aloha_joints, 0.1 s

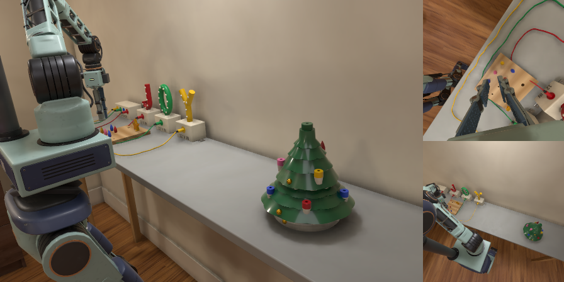R joints -78 46 -27 84 23 55 84, 307 497 108, 0 -1 -100, 62 78 0, 26. Torso joints 381. Base. Camera -198 -901 438, 57 76 -32, 78 -62 -8
[-1.367, 0.807, -0.464, 1.469, 0.397, 0.965, 1.470, 0.19, 0.381, 0.000, 0.000, 0.000]

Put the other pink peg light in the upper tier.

[-1.368, 0.832, -0.452, 1.450, 0.399, 0.944, 1.466, 0.19, 0.381, 0.000, 0.000, 0.000]
